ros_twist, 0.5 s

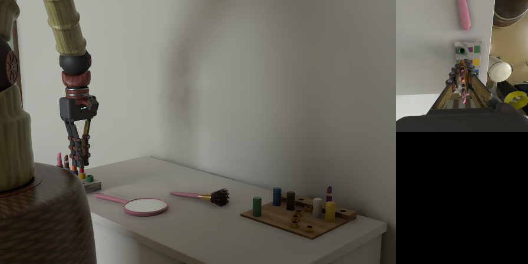R 484 449 81, 0 -1 -100, -100 0 0, 10. Base. Camera -308 -874 477, 67 71 -21, 73 -69 -1

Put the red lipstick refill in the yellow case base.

twist: {linear: {x: 0.001, y: -0.001, z: -0.023}, angular: {x: 0.00, y: 0.00, z: 0.00}}
gripper: {position: 0.007}
cmd_vel: {linear: {x: 0.000, y: 0.000}, angular: {z: 0.000}}
